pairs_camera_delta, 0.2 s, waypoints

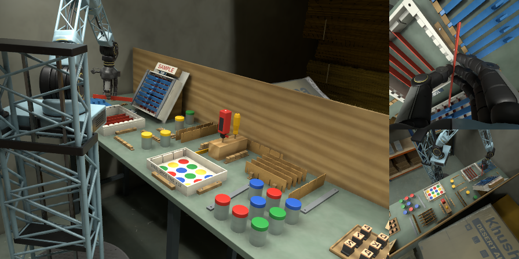R -510 -205 1932, -10 91 40, -4 -41 91, 0, tips 0 -13 175, 30 11 178, 0 9 178, -30 7 178. Base. Camera 672, 6 -93 -37

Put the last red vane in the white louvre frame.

position x=-10 y=+13 z=-35 rotation rx=+1.5 ry=-14.0 rz=-5.1 thumb thumb_x=+0 thumb_y=+12 thumb_z=-5 index index_x=+0 index_y=-7 index_z=-3 middle middle_x=+0 middle_y=-7 middle_z=-3 ring ring_x=+0 ring_y=-7 ring_z=-3 | base forward=+0 left=+0 turn_left=+0.0
